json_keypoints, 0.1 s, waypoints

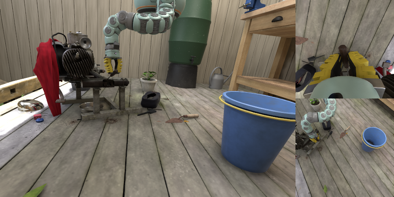R 371 -244 297, 22 12 -97, 48 -88 0, 13. Camera 1155 -158 403, -95 12 -29, 9 99 9
{"arm": {"points": [344.5, -259.1, 412.9, 363.4, -230.2, 296.8, 379.0, -258.7, 296.8]}}

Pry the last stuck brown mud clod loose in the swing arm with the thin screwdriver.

{"arm": {"points": [339.0, -238.9, 417.1, 358.0, -212.5, 300.8, 370.8, -235.9, 300.7]}}
